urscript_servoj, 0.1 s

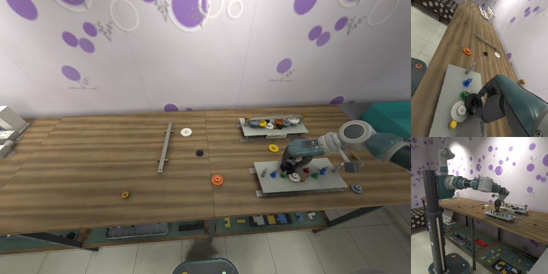R joints 65 89 -82 102 122 -54 -68, 419 -354 81, 0 2 -100, 43 90 2, 8, tips 15 29 124, 16 61 126, 6 44 67, -10 41 59, -22 41 54. Torso joints 673. Base. Camera 131 -12 592, 67 -5 -74, -7 -100 0
servoj([1.1401, 1.5608, -1.4258, 1.7843, 2.1359, -0.9473, -1.1819])
rq_move(234)
set_thumb([0.015, 0.029, 0.124])
set_index([0.016, 0.061, 0.126])
set_middle([0.006, 0.044, 0.067])
set_ring([-0.010, 0.041, 0.059])
set_little([-0.022, 0.041, 0.054])
set_torso([0.673])
set_base([0.000, 0.000, 0.0000])

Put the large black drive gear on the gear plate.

servoj([1.1338, 1.5582, -1.4297, 1.7817, 2.1369, -0.9380, -1.1882])
rq_move(238)
set_middle([0.006, 0.044, 0.066])
set_little([-0.021, 0.041, 0.054])
set_base([0.000, 0.000, 0.0002])
